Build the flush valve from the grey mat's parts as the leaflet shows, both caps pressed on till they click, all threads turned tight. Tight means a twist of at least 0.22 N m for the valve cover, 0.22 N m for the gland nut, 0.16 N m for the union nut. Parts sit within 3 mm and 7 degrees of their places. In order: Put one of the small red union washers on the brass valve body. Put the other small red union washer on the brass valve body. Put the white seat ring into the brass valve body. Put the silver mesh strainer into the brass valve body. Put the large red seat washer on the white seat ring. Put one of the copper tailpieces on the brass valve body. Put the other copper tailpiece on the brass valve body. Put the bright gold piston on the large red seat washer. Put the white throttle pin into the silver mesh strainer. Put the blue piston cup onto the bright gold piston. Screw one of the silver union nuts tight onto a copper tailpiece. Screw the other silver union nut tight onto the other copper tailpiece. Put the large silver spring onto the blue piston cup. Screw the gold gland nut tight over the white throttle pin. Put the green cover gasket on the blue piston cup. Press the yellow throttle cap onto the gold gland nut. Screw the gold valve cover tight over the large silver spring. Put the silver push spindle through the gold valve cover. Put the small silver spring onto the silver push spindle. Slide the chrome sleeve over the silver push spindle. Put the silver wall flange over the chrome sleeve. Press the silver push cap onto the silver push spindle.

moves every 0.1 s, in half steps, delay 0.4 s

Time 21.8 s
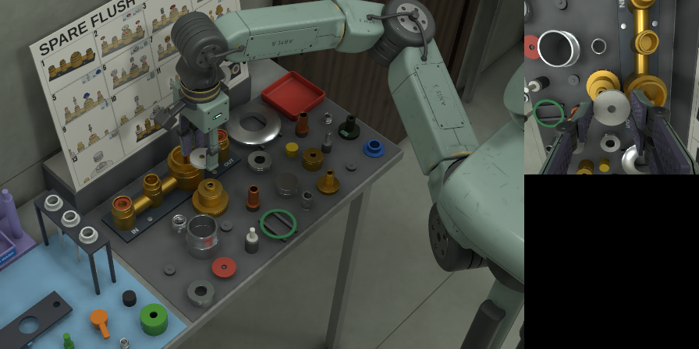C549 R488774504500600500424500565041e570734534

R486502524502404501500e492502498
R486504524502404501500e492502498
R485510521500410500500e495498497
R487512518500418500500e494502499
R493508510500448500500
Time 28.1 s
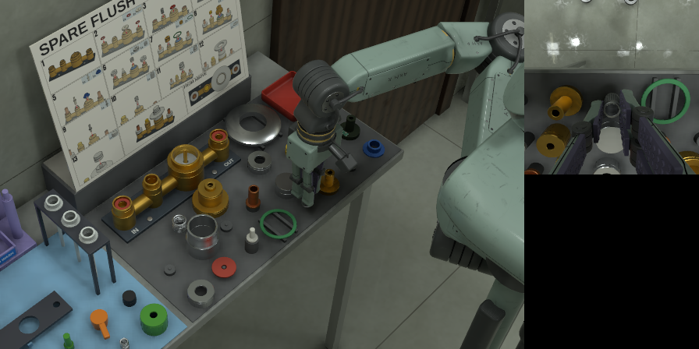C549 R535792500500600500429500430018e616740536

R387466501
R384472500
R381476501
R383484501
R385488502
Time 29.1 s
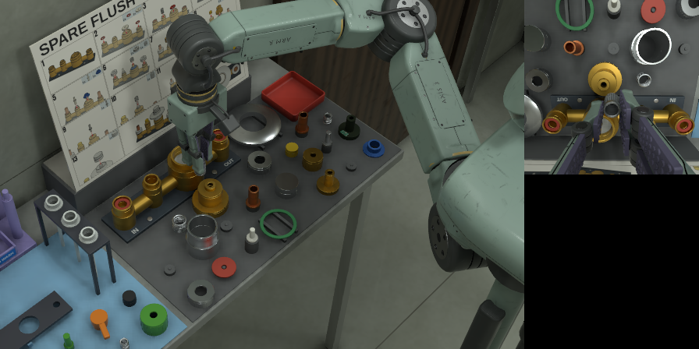C549 R482773500501600499429500430018e562729529

hold
hold
hold
R499512502
R499524502
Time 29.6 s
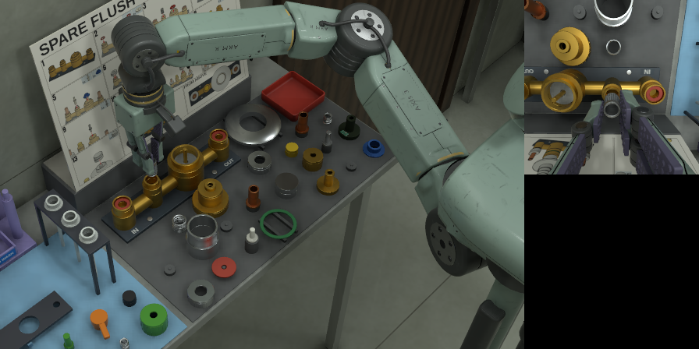C549 R467775500501600500429500430018e552730525

R501526503
R500520500
R500522500
R500526500
R500528500
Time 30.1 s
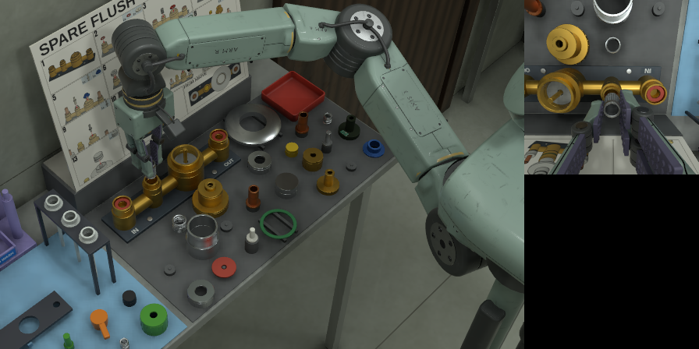C549 R466778501500600500429500430018e552732526

R500524500
R500514500
hold
hold
R500500500500500500509
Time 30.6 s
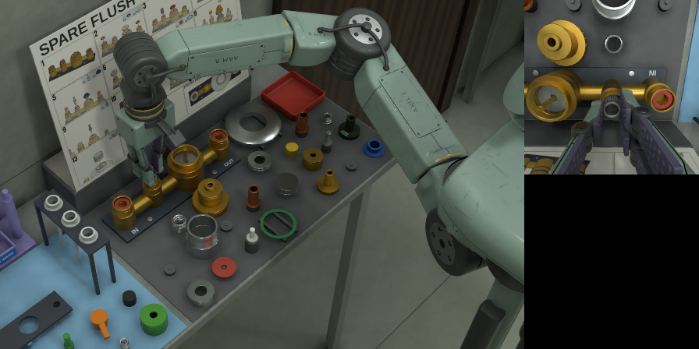C549 R467784501500600500429500430018e552735527

hold
hold
hold
R501498498500500500524
R502484496
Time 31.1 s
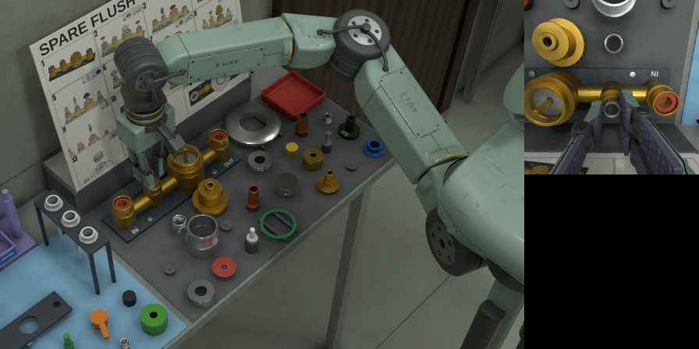C549 R467785501500600500429500430021e552735527

R510470489e509476496
R527458469500498500500
R547456447500494500500
R563470429500494500500
R573488418500494500500
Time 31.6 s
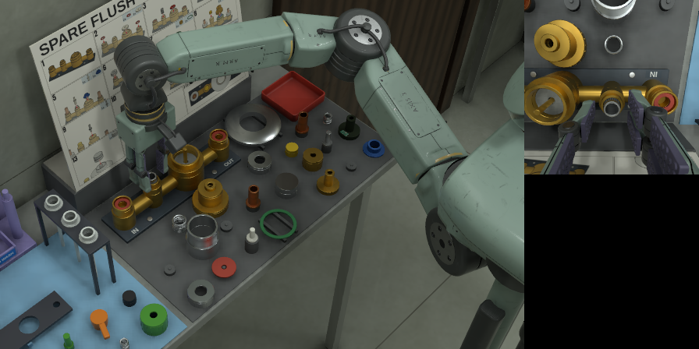C549 R467782500500600500429500430046e553733527

R574510416500494500500
R573526418498492499500
R571544422499492497500
R564558427499492497500
R552574441498494499500
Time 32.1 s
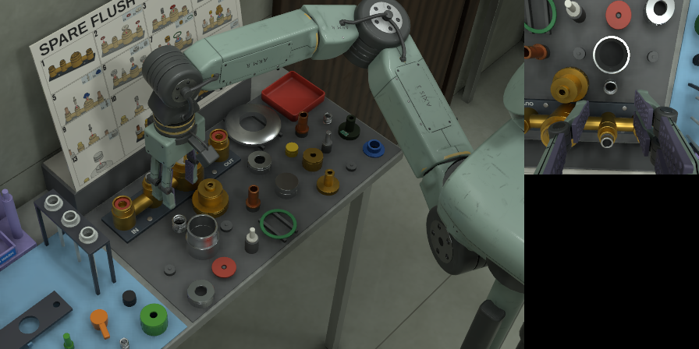C549 R483777482499600501432500426051e560727528

R538582456498494499500
R522570475498496499500
R508546488498496499500
R504524497
hold
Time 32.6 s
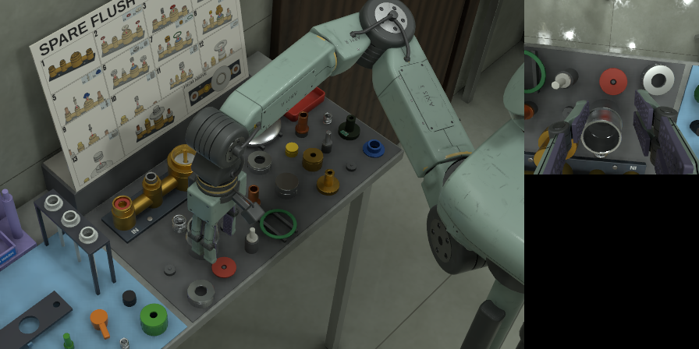C549 R497792466500600501437500422051e561731530

hold
R500500500
hold
R500508500
R499514502500500500488
R499512502
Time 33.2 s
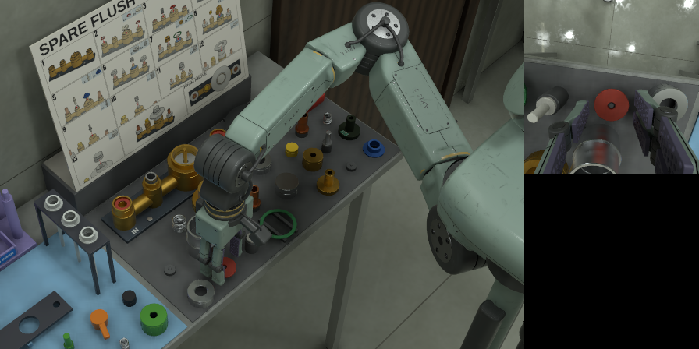C549 R499799464500600500439500421051e560734531

R500506500
hold
R500500500500500500497
hold
hold
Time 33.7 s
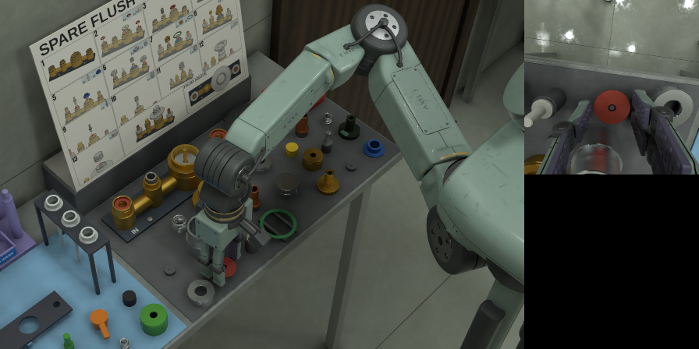C549 R499801464500600500438500421040e560735531

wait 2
R500482500
R499460502
R497430510500502500500
R493410523500504500500
R481410551500506500500
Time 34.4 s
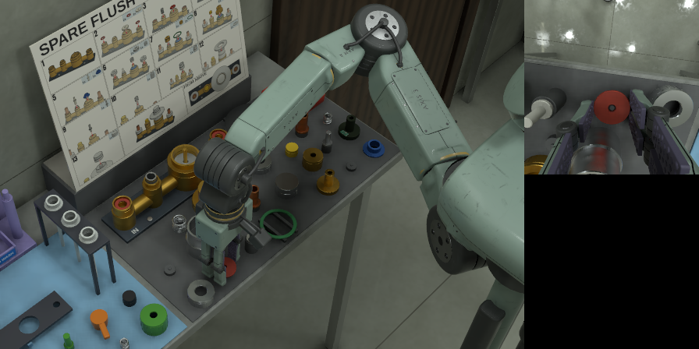C549 R499800464500600500439500421040e560735531

R472422578500506500500
R465440601500508500500e531486505
R463458609500508500500
R461476613501508498500
R459488613501508498500
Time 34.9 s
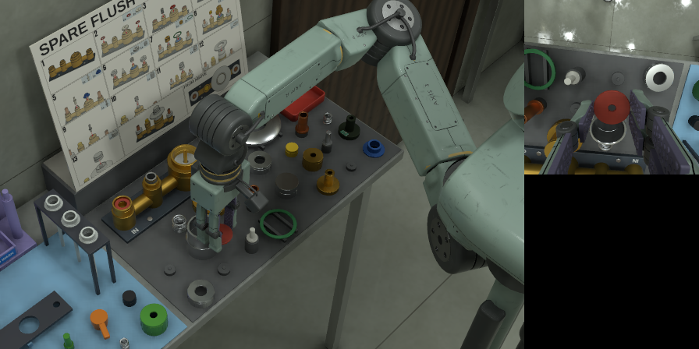C549 R495780474500600500436500423040e565728530

R459500613502508501500
R462510606502506501500
R473516580502506501500
R482518554
R490514524
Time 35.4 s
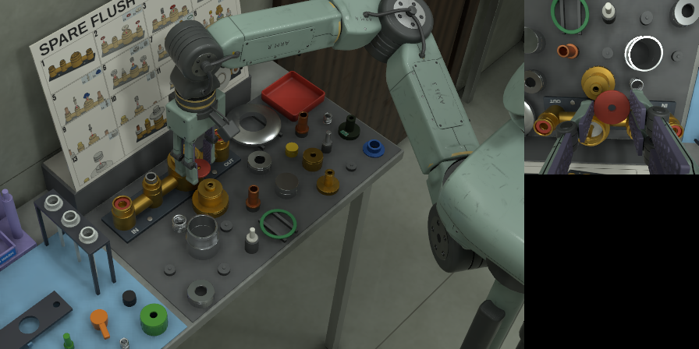C549 R485773502500600499431499428040e569729532

hold
hold
hold
R500514500
R500526500
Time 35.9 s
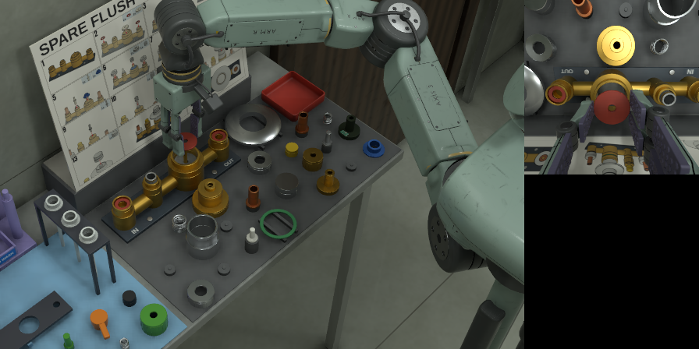C549 R481776515500600499429500430040e568732533

R500530500
R500522500
R500522500
R500524500
R500518500
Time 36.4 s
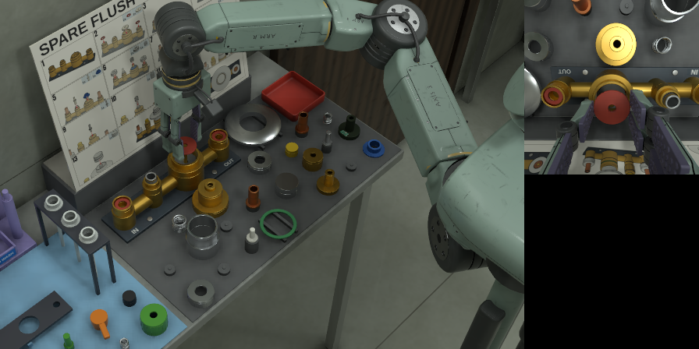C549 R481781514500600500429500430040e568734533

hold
hold
R500500500500500500509
R500500500
hold
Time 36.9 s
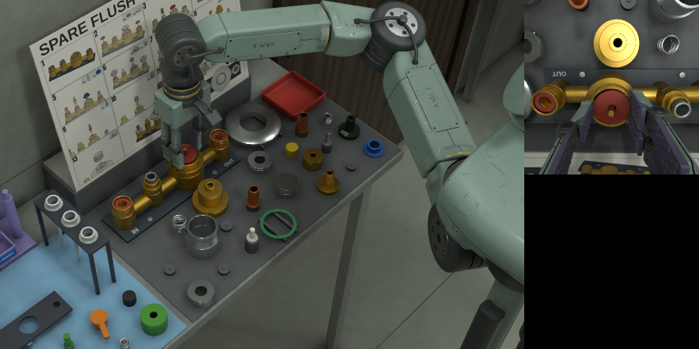C549 R481785514500600500429500430040e568736534

hold
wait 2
R505486498
R514474494
R542470479
R569480465500500500481
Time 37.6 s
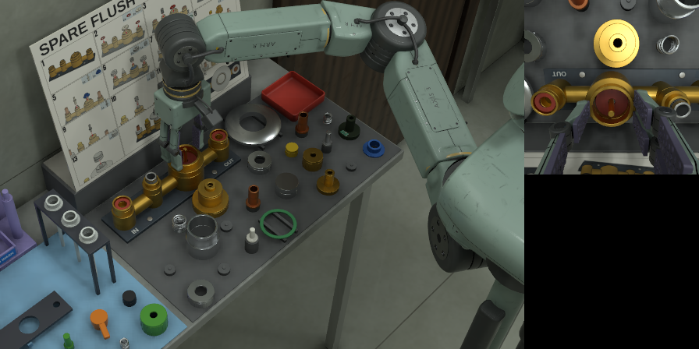C549 R481785514500600500429500430049e568736534

R588496455
R593514453
R591530452e573502510
R584536457
R561534468
